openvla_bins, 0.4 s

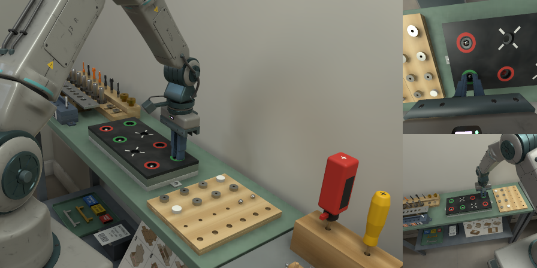R -61 51 1071, -7 91 42, -60 -37 71, 13. Base. Camera 552, 6 -91 -42

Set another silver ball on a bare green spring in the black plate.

138 122 115 128 128 128 31 128 128 128
